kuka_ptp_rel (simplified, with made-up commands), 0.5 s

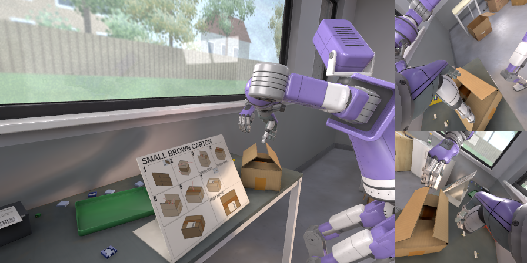R joints 118 49 -92 92 128 -60 -52, 505 -104 230, -8 15 -99, 8 99 14, 0, tips 14 44 122, 23 50 125, 4 51 126, -13 51 122. L joints 136 49 -108 131 105 -45 -22, 360 41 230, 8 3 -100, 9 99 4, 96, tips 15 12 123, 21 -106 124, 4 -106 125, -13 -107 122. Torso joints 406. Base. Camera 131 1028 477, 51 -83 -22, -85 -52 2

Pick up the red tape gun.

R: PTP_REL {A1 0.04, A2 0.07, A3 -0.01, A4 0.17, A5 -0.05, A6 0.06, A7 0.10}
L: PTP_REL {A1 0.05, A2 0.06, A3 -0.01, A4 0.13, A5 -0.06, A6 0.01, A7 0.09}
SET_base({forward 62.0, left 73.5, turn_left -12.41})
